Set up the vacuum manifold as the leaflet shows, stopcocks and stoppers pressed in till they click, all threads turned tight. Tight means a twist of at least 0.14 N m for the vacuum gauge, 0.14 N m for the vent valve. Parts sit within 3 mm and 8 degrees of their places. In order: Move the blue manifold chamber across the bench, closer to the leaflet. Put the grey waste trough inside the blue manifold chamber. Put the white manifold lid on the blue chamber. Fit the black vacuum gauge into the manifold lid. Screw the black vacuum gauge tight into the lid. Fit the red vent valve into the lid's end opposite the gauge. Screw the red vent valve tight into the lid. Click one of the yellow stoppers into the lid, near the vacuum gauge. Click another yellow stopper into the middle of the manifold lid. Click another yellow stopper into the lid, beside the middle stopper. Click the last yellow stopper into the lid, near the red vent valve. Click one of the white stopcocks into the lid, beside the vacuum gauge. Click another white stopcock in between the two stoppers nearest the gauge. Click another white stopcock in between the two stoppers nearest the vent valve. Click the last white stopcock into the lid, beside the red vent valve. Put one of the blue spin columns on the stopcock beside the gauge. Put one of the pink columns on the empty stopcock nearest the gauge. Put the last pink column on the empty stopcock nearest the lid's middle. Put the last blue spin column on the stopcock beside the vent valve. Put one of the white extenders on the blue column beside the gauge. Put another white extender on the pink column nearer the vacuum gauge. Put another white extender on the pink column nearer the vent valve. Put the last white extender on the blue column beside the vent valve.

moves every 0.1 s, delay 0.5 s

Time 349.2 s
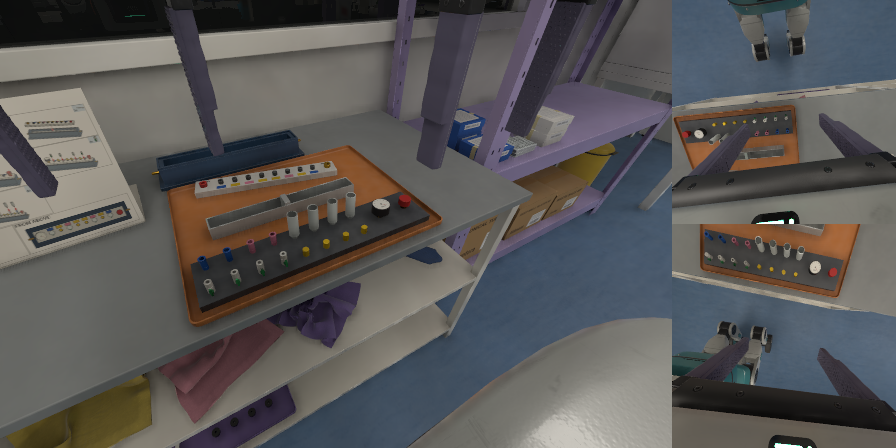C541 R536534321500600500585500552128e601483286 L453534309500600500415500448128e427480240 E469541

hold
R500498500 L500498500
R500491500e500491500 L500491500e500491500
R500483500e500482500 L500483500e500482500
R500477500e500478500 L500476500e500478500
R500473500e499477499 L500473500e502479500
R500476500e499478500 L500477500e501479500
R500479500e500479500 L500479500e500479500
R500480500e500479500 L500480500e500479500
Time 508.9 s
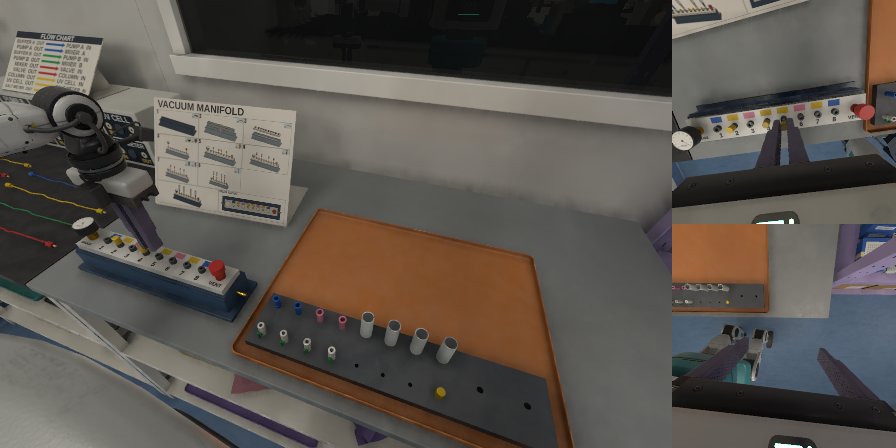C541 R597534247500600500590500455128e602482174 L406605349500600499595500468012e373533282 E527542

L500507500
L500508500
L500507500
L500504500
hold
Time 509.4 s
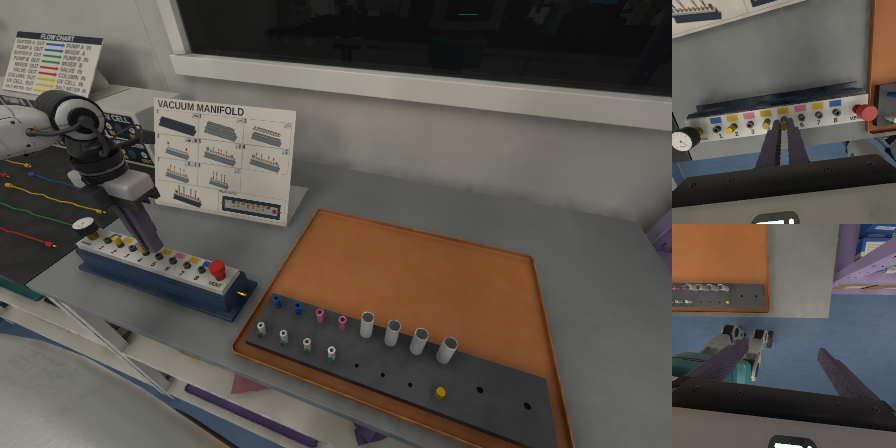C541 R597534247500600500590500455128e602482174 L406605349500600500595500468012e373533282 E527542

hold
L500503500
L500505500
L500506500
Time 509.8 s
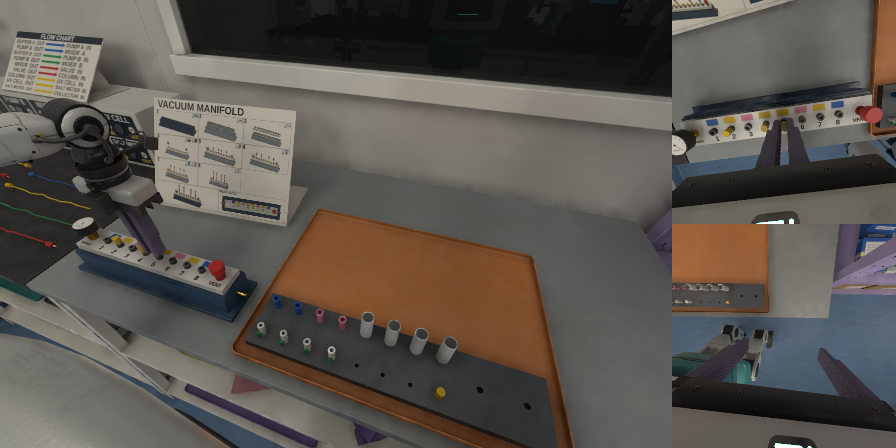C541 R597534247500600500590500455128e602482174 L406608349500600500595500468012e373533282 E527542

L500507500
L500510500
L500512500
hold
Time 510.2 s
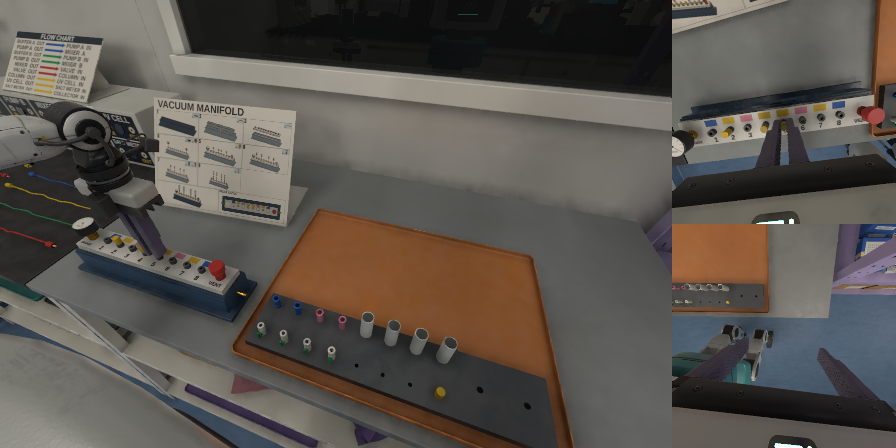C541 R597534247500600500590500455128e602482174 L406610349500600500595500468012e373533282 E527542

hold
L500506500
L500501500500500500510
L500500500500500500509
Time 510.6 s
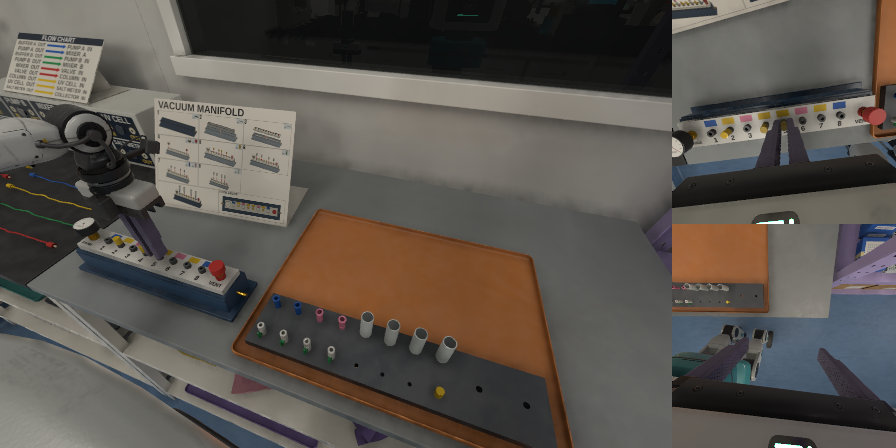C541 R597534248500600500590500455128e601482174 L405610350500600500595500468012e373533283 E527542

hold
hold
hold
hold
hold
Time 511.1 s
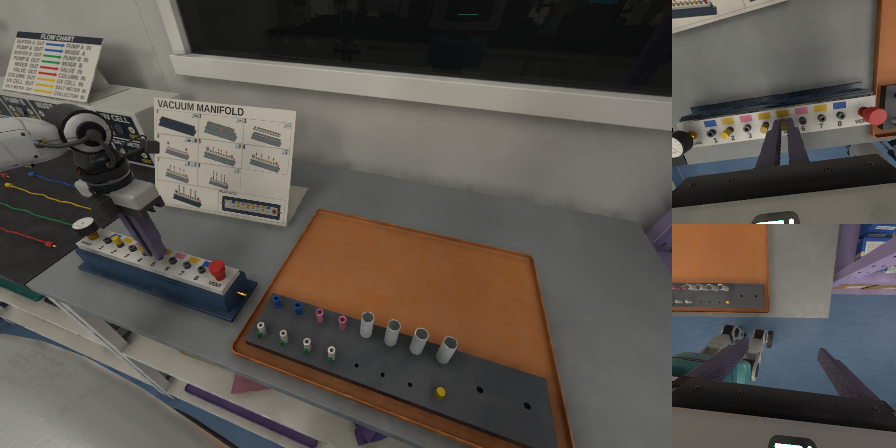C542 R597534247500600500590500455128e602482174 L406610349500600500595500468012e373533282 E527542

hold
L500489500
L502478498
L512473491e498502498
L524474481500500500504
L533484473
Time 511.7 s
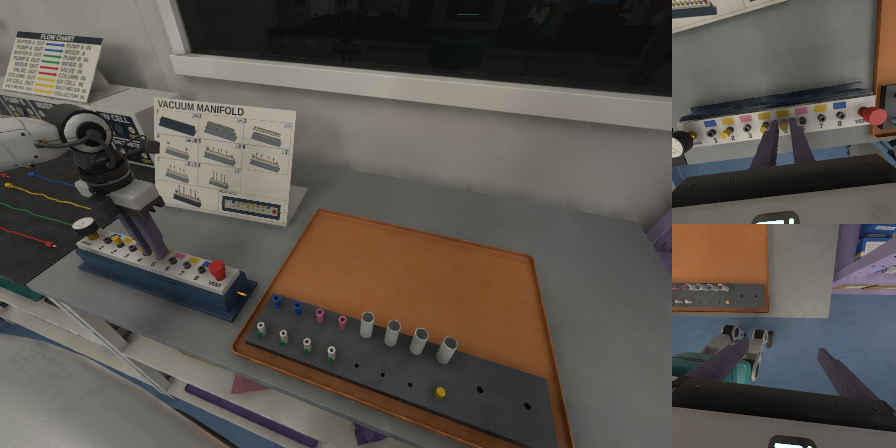C541 R597534247500600500590500455128e602482174 L406610349500600500595500468021e373533282 E527542

L538496468499500500500
L542503467
L543506467
L544507469
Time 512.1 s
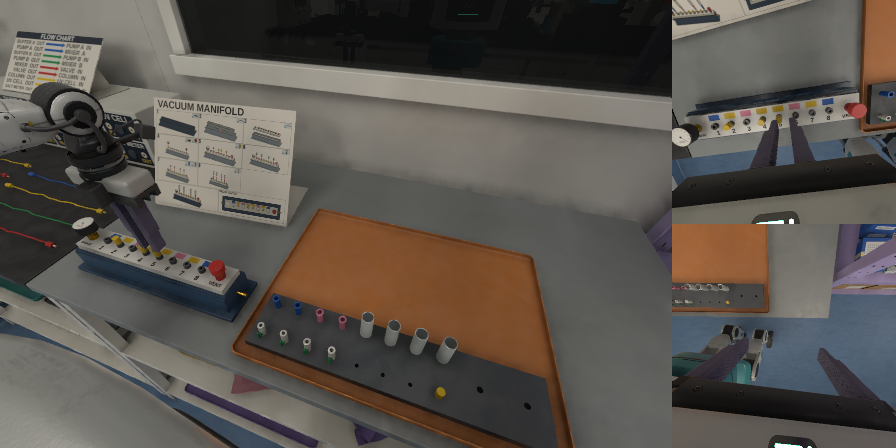C541 R597534247500600500590500455128e602482174 L409601347500600501595500468021e372533281 E527542

L547507472
L549507476
L549507479
L550507481e529514541
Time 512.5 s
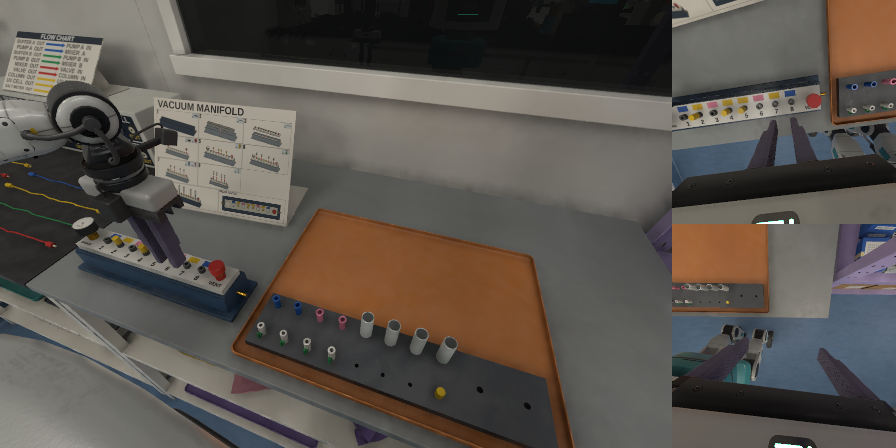C541 R597534247500600500590500455128e602482174 L426599333499600501595501468025e372533281 E527542

L551506482
L551506483
L551506482
L551506482
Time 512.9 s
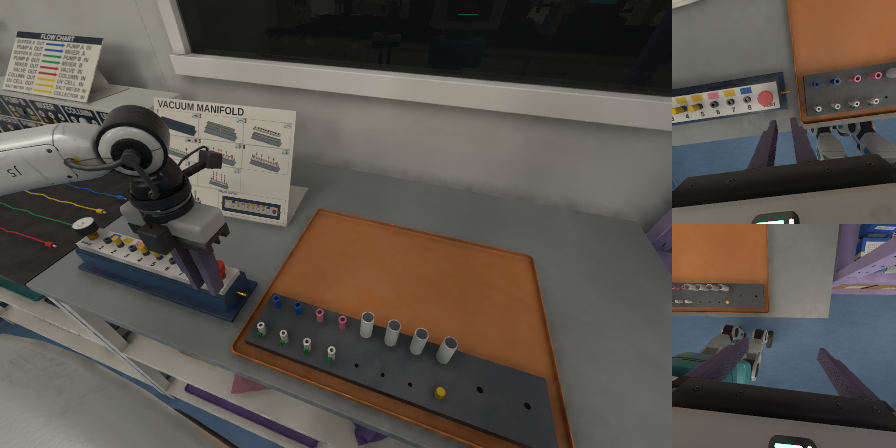C541 R597534247500600500590500455128e602482174 L447602322499600500595501468025e377537291 E527542

L551506482e554513530
L551506483e555510525
L551506483e557508520
L551506482e558510514
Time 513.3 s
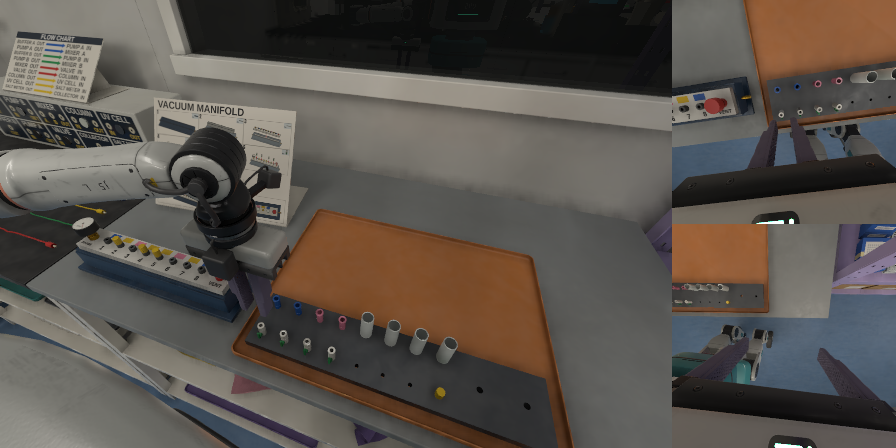C541 R597534247500600500590500455128e602482174 L469605314499600500595501468025e392544309 E527542

L551506482e556509509
L550506482
L550506483
L550507483
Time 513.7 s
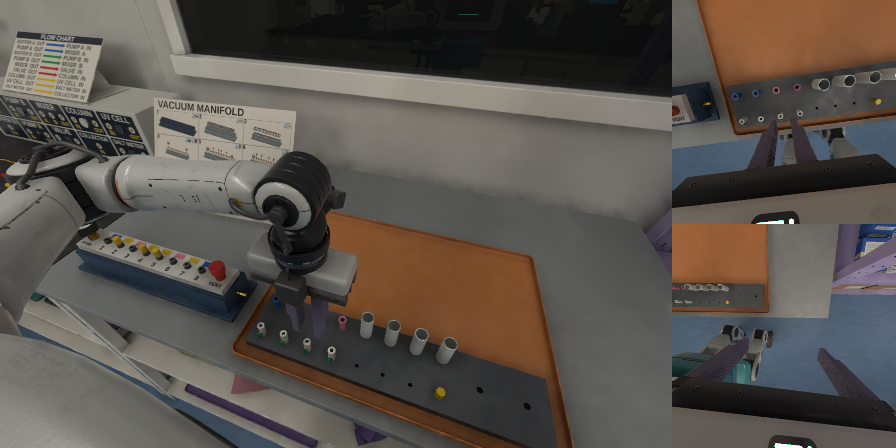C541 R597534247500600500590500455128e602482174 L491608307499600500595501468025e416550323 E527542

L550508483
L548511483
L543515485
L529517490
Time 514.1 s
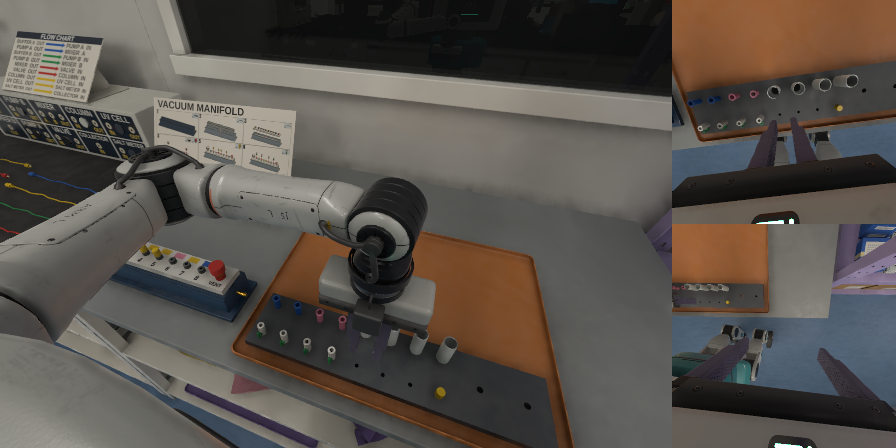C541 R597534247500600500590500455128e602482174 L513610299499600500595501468025e442553327 E527542

L516516495
L506510499
hold
hold
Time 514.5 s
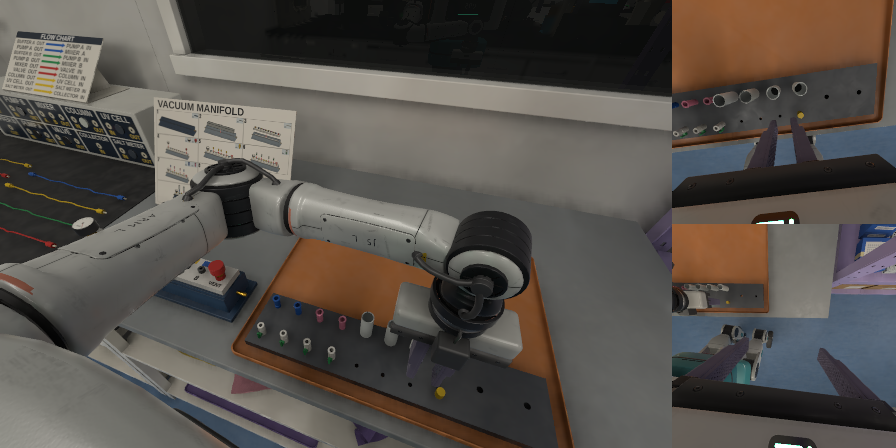C541 R597534247500600500590500455128e601482174 L535614292499600500595501468025e465555324 E527542

hold
L500507501
L500514501
L500516500
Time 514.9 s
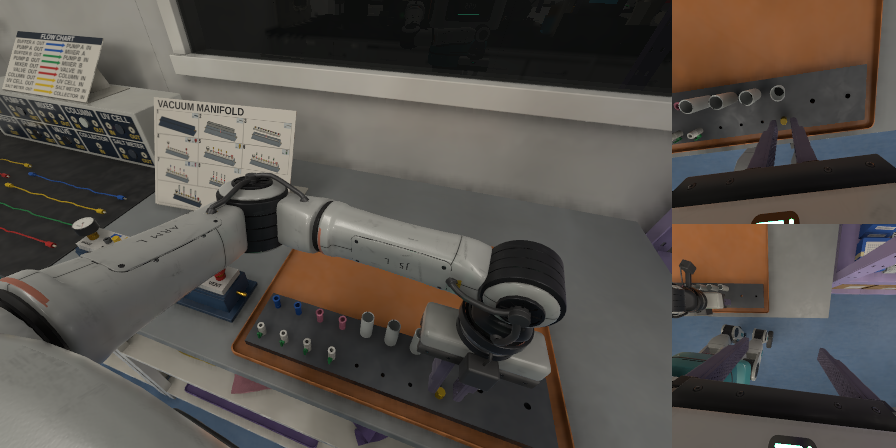C541 R597534247500600500590500455128e602482174 L541620290499600500595501468025e473558320 E527542

L500513500
L500508500
hold
hold
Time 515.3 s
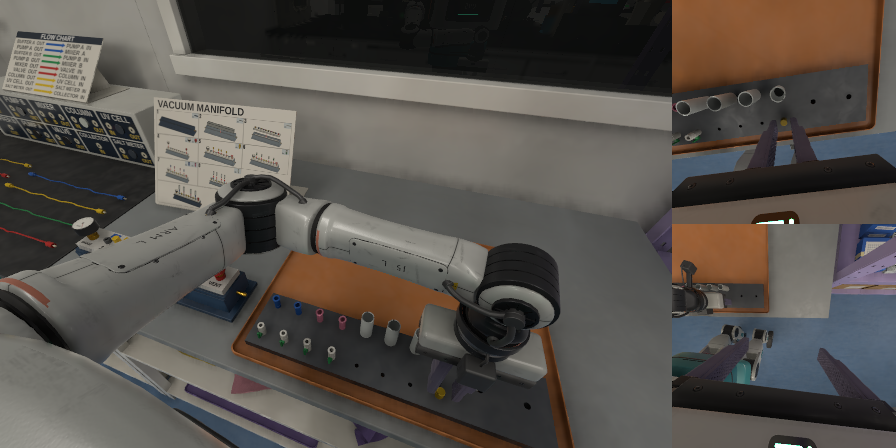C541 R597534247500600500590500455128e602482174 L541622290500600500595500468025e473558320 E527542

L500500500500500500476
hold
hold
hold
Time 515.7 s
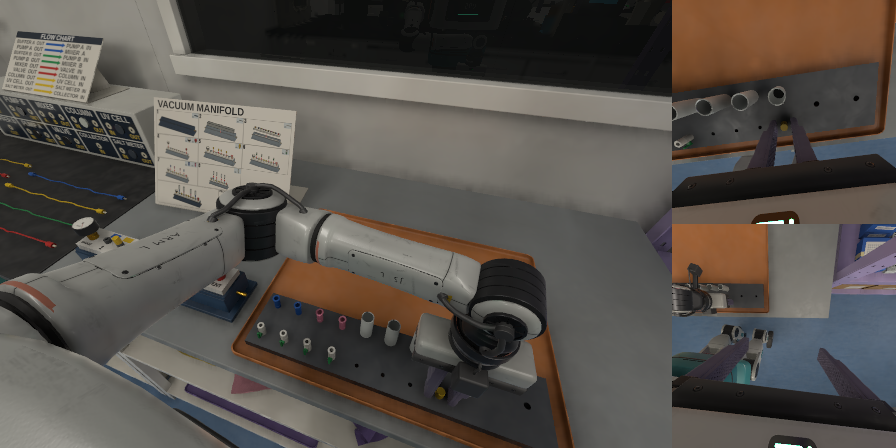C541 R597534247500600500590500455128e602482174 L541626290500600500595500468025e472561320 E527542

hold
hold
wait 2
L500488500
L497477501
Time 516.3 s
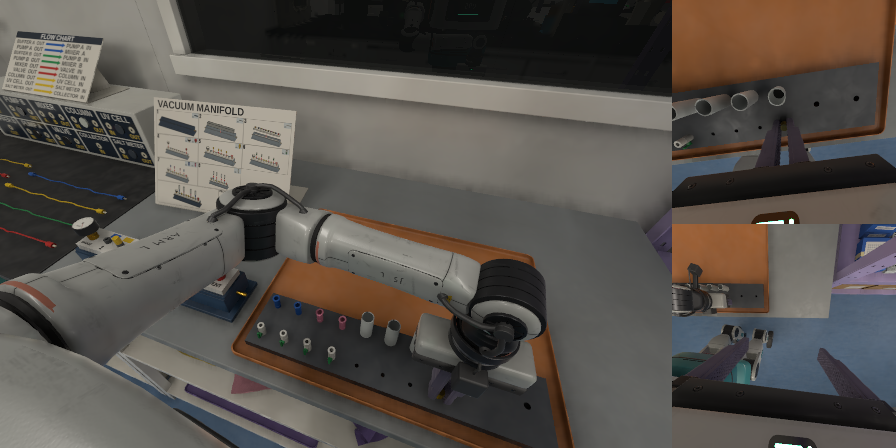C541 R597534247500600500590500455128e602482174 L541626290500600500595500468012e472561320 E527542

L484470507
L469470514
L459475520
L453482522
L451487522
L450489523
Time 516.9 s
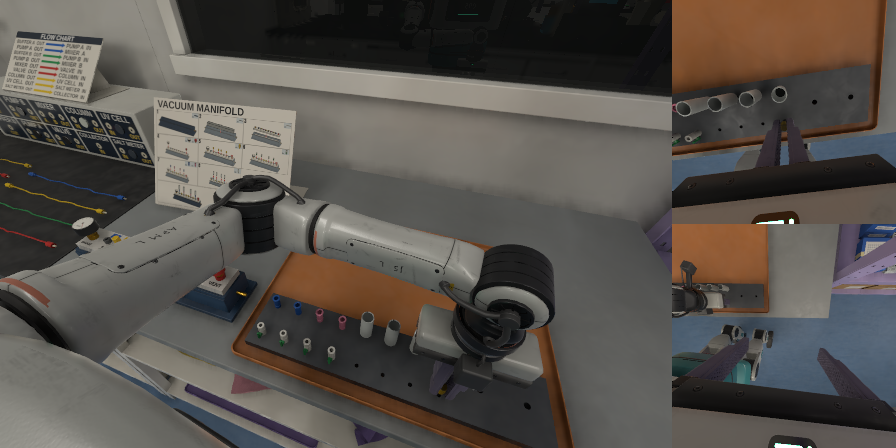C541 R597534247500600500590500455128e602482174 L540620291500600500595500468012e472559321 E527542

L450488523
L450488523
L450489523
L450489523
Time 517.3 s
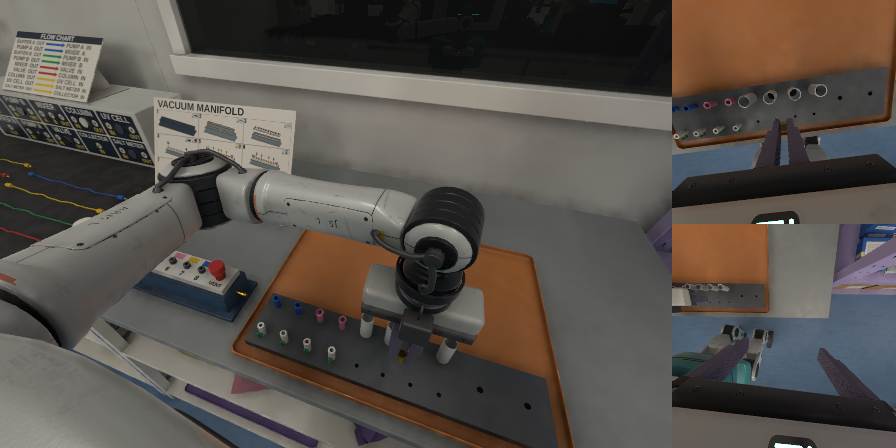C541 R597534247500600500590500455128e602482174 L522610299501600500595499468012e455554326 E527542

L451489523
L451488523
L451488523
L451488523
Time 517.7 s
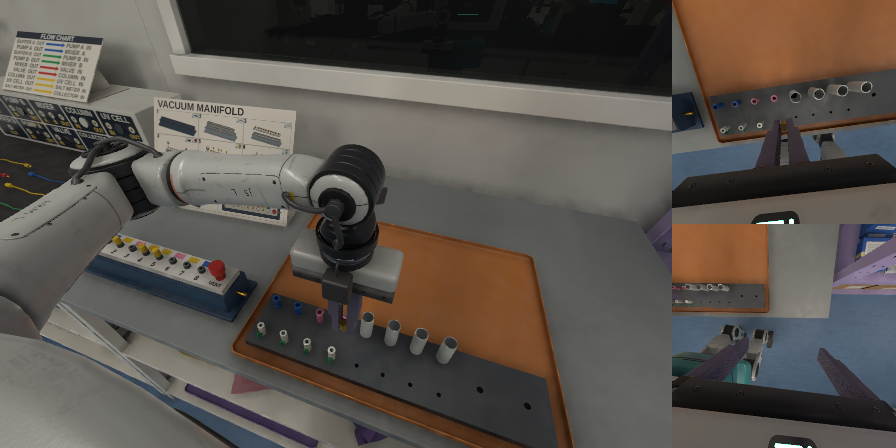C541 R597534247500600500590500455128e602482174 L500605309500600500595500468012e431550327 E527542

L451489523
L451489523
L450488523
L450488523
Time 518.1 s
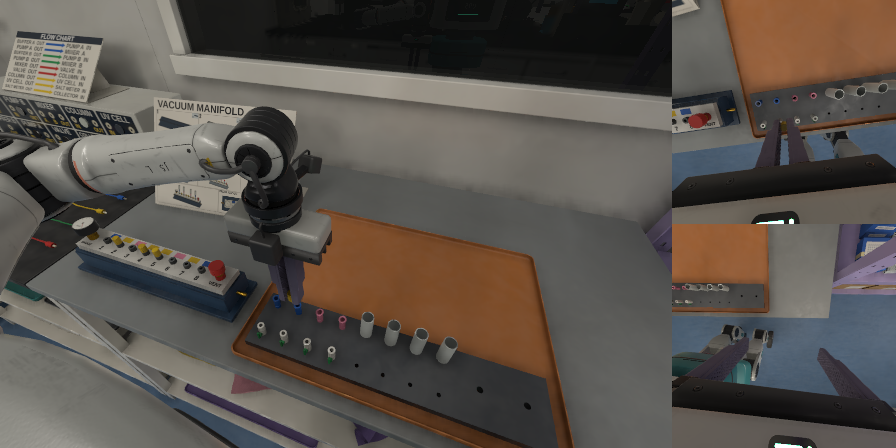C541 R597534247500600500590500455128e602482174 L478599319500600500595500468012e407546319 E527542

L451489523
L451490523
L451495523
L453503522
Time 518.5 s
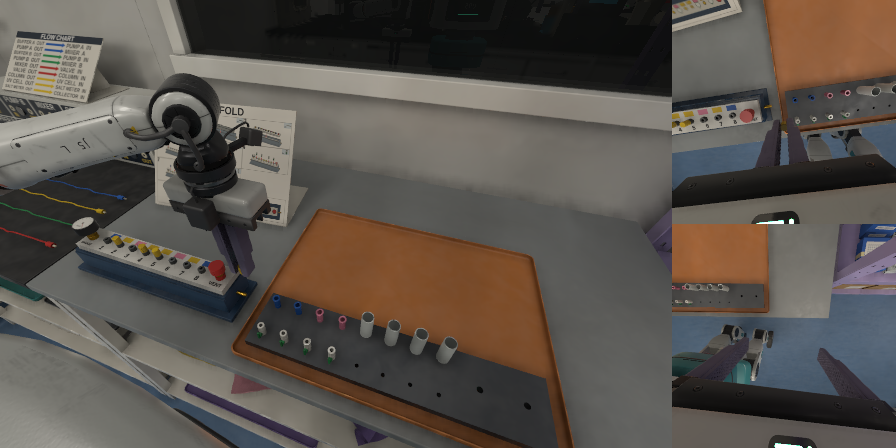C541 R597534247500600500590500455128e602482174 L457594328500600500595500468012e389541306 E527542

L467521516
L483537508
L494536503
L499526501
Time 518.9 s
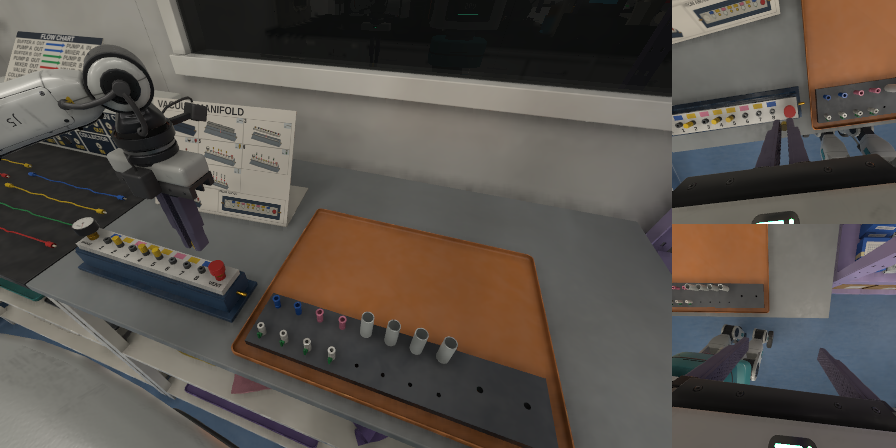C541 R597534247500600500590500455128e602482174 L435590338500600499595499468012e378537293 E527542

L501513500
hold
L500500499
hold
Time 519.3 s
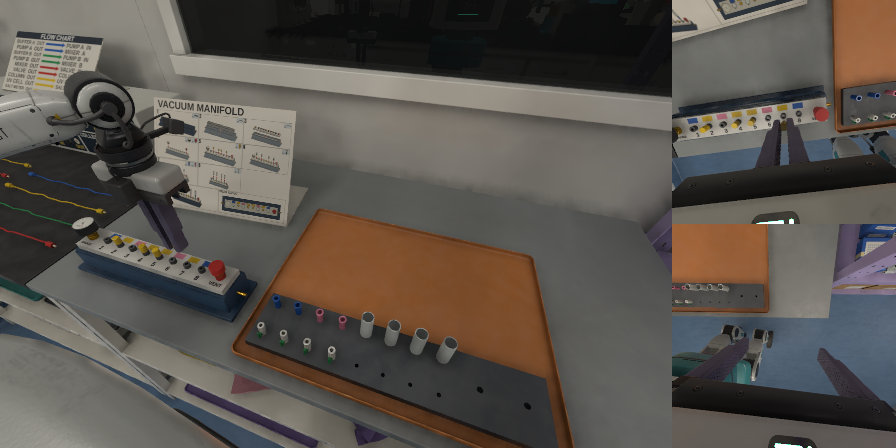C541 R597534247500600500590500455128e602482174 L423600343500600499595500468012e375535287 E527542

hold
L500503500
L500506500
L501508501
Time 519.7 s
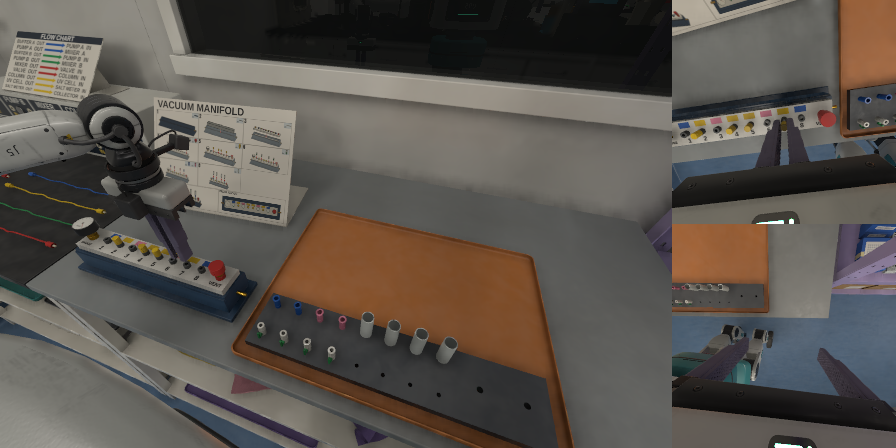C541 R597534247500600500590500455128e602482174 L423605344500600500595500468012e375535286 E527542

L501508501
L500505500
hold
hold
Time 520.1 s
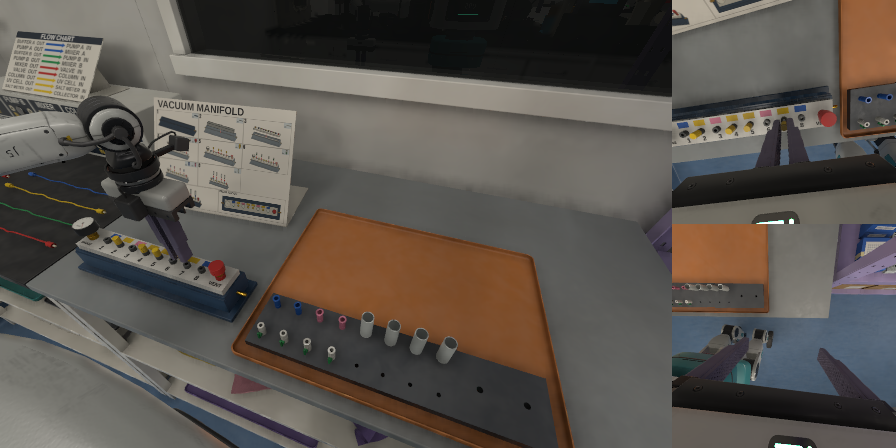C541 R597534247500600500590500455128e602482174 L423606343500600500595500468012e375535286 E527542

L500503500
L500507500
L500509500
L500511500
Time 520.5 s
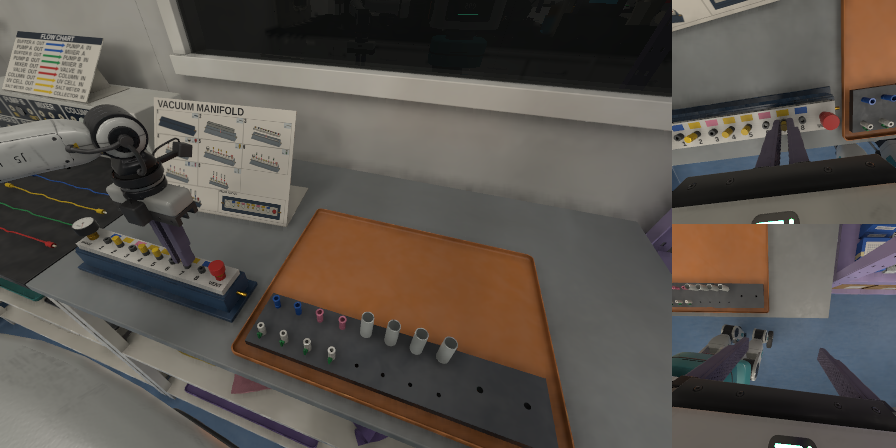C541 R597534247500600500590500455128e602482174 L423609344500600500595500468012e375535287 E527542

hold
hold
hold
hold
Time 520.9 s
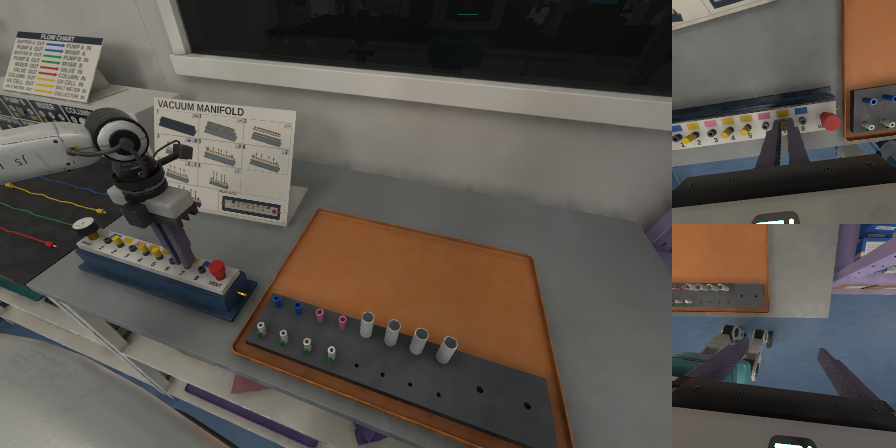C541 R597534248500600500590500455128e602482174 L423610344500600500595500468012e375535287 E527542

L500505500
L500501500499500500510
L500500500500500500509
hold
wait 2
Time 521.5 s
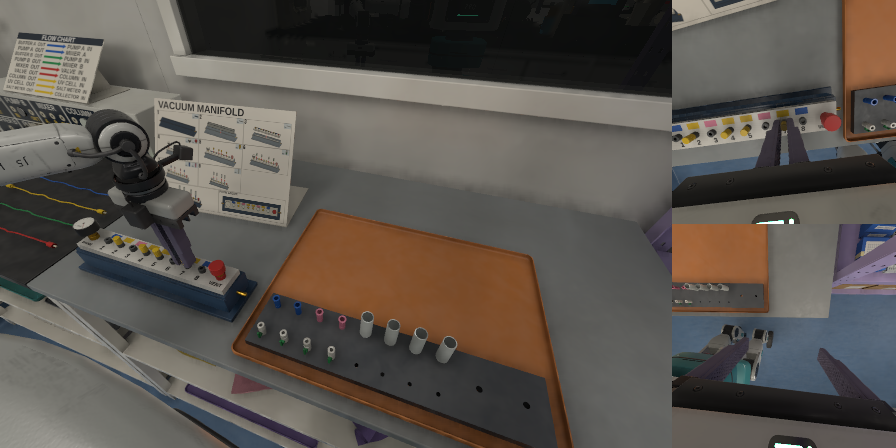C541 R597534248500600500590500455128e601482174 L423610344500600500595501468012e375535287 E527542

hold
hold
hold
L500489500
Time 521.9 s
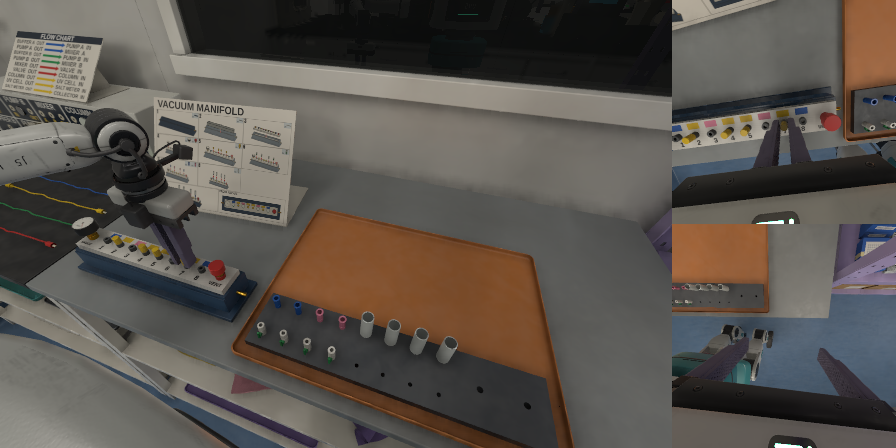C541 R597534247500600500590500455128e602482174 L423610344500600500595500468022e375535287 E527542

L501477498500500500504
L508471489
L516474477
L523489467
L529504460
L535513461
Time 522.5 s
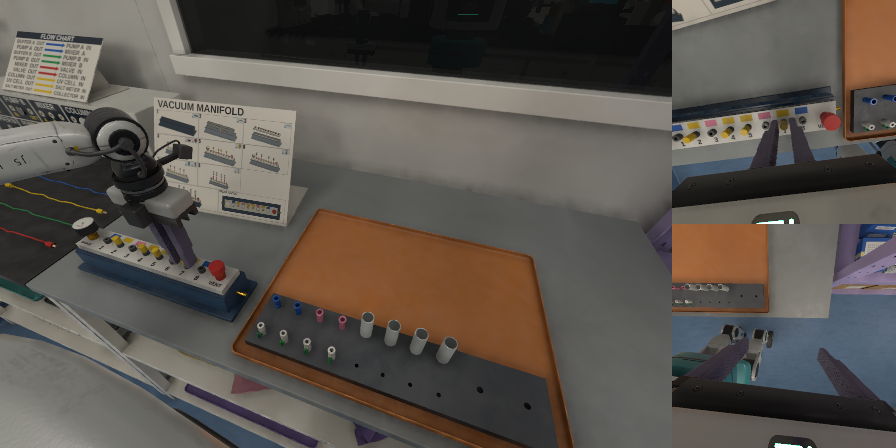C541 R597534247500600500590500455128e602482174 L423608343499600500595501468021e375535286 E527542

L540516467499500499500
L545517474
L548517482e524518539
L547520487e531518541
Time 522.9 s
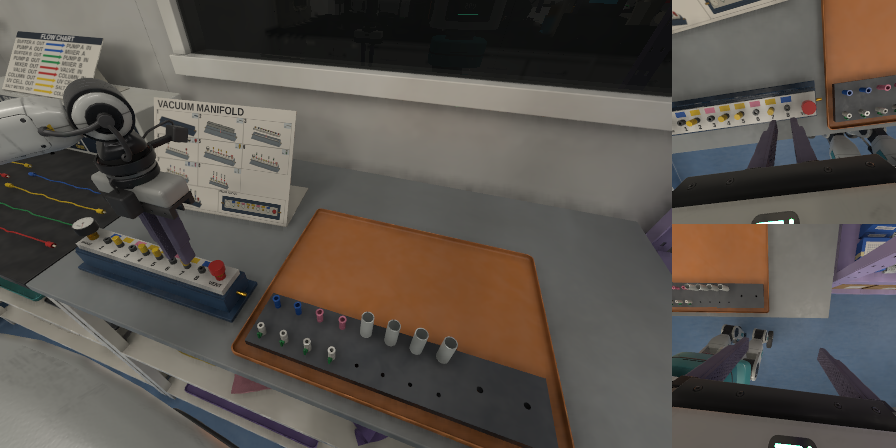C541 R597534247500600500590500455128e602482174 L429599335499600501595501468025e374534284 E527542

L542522491e530517535
L528522494
L514519496
L505511499
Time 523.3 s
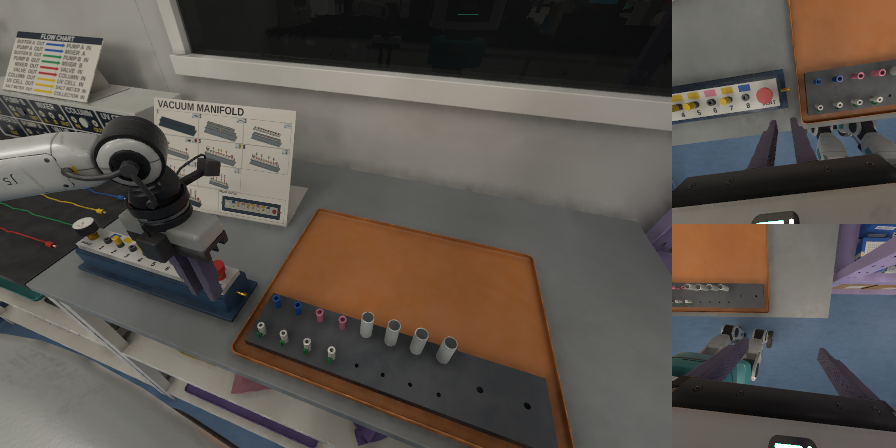C541 R597534247500600500590500455128e602482174 L446605321500600501595501468025e377537291 E527542

L501504500
hold
hold
L500509499
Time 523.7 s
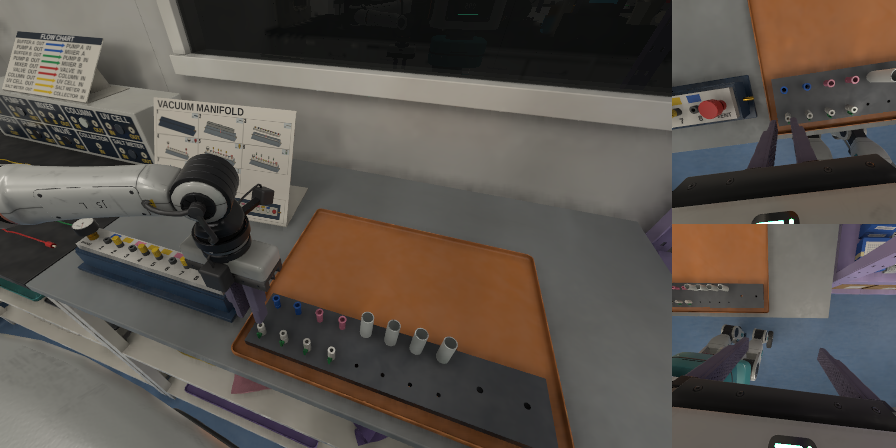C541 R597534247500600500590500455128e601482174 L463614316499600500595501468025e389545306 E527542

L500517499
L500519500
L500516500
L500510500
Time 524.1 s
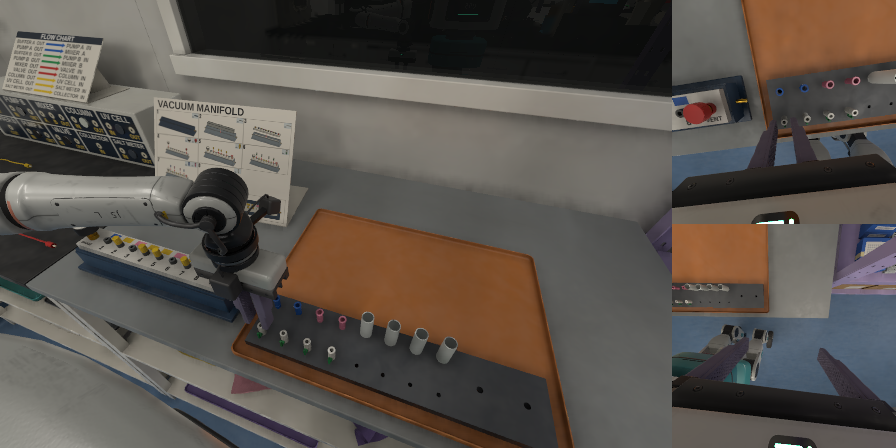C541 R597534247500600500590500455128e602482174 L465617316500600500595500468025e390546307 E527542

hold
hold
L500500500500500500476
hold
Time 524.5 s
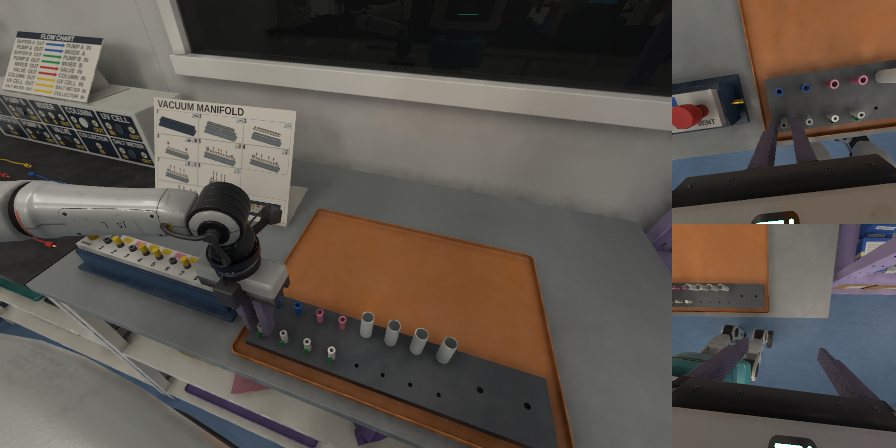C541 R597534247500600500590500455128e602482174 L465623316500600500595500468025e390548307 E527542

hold
hold
hold
hold
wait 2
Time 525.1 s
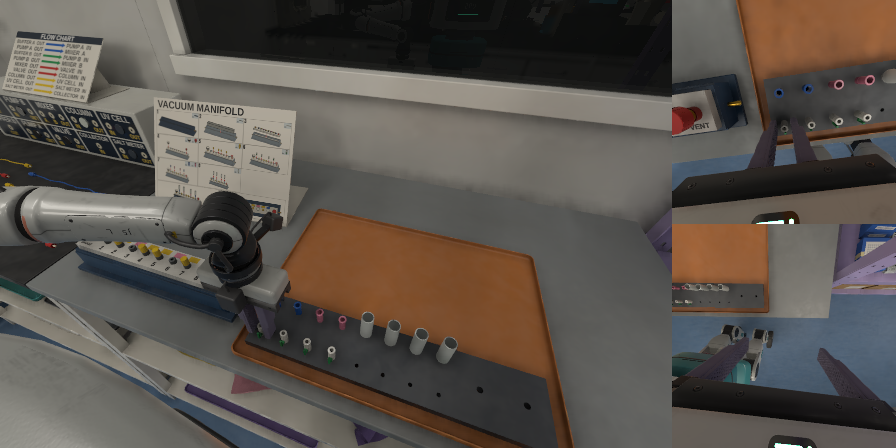C541 R597534247500600500590500455128e602482174 L464625316500600500595500468025e391549307 E527542

L500489500
L497478500
L485471504
L471470508
L460475511
L453482513
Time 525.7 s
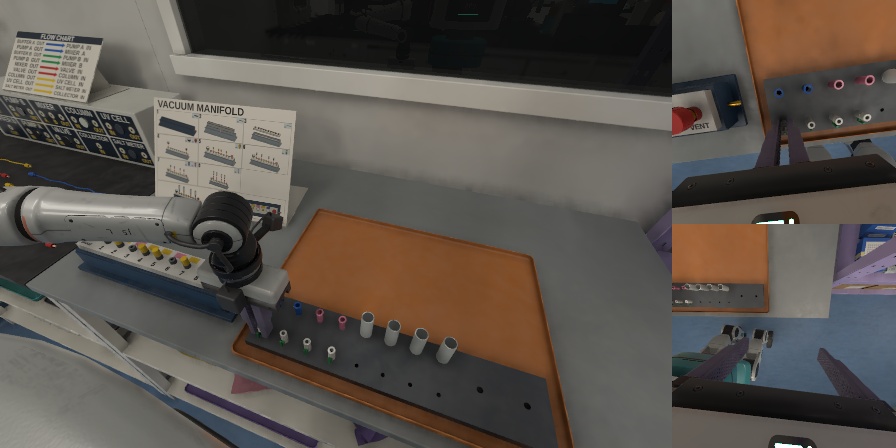C541 R597534247500600500590500455128e602482174 L464625316500600500595500468012e391549307 E527542

L451486514
L451488514
L450489514
L450489515e487491467
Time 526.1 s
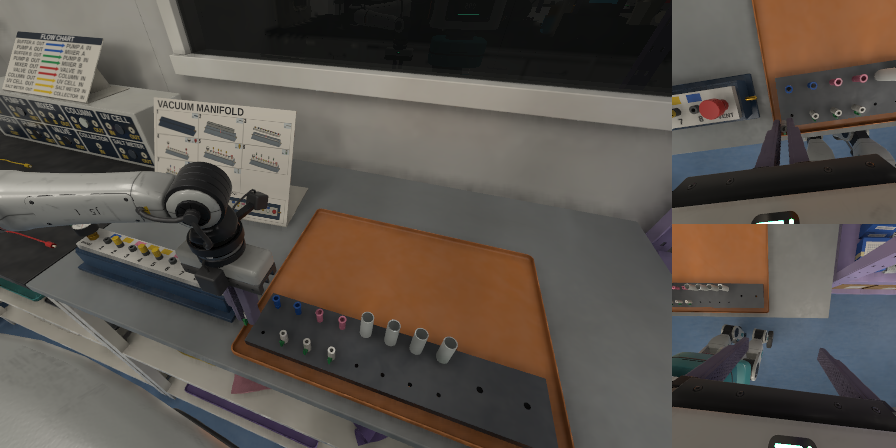C541 R597534247500600500590500455128e602482174 L458614317500600500595500468012e385543301 E527542

L451489517
L452489519
L453489522
L455488525
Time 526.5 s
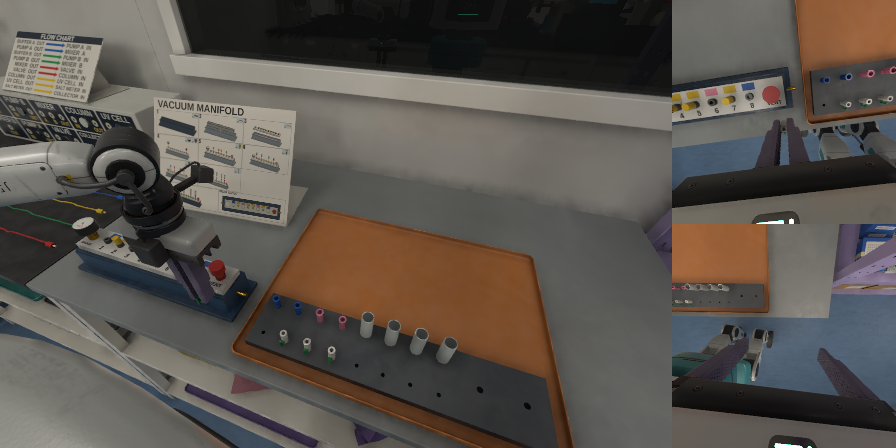C541 R597534247500600500590500455128e602482174 L437607323501600500595499468012e373534284 E527542

L457489529
L458489531
L459489532
L459489532
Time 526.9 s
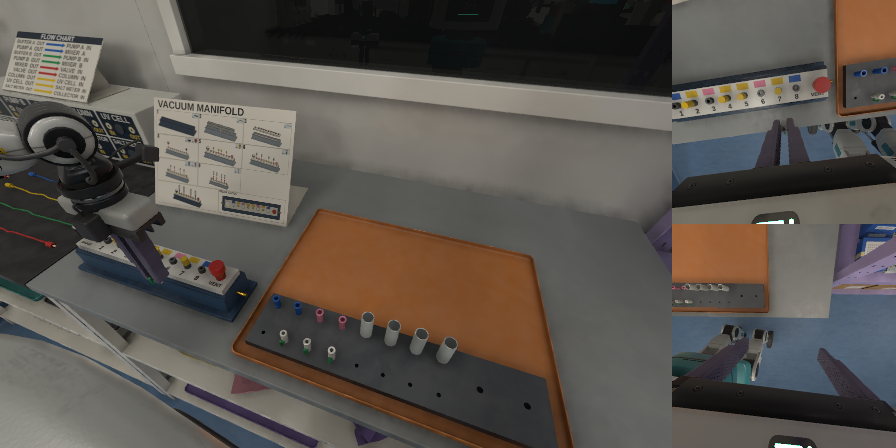C541 R597534247500600500590500455128e602482174 L416602330501600500595499468012e369530271 E527542

L459491532
L460496532
L466509527
L474521520
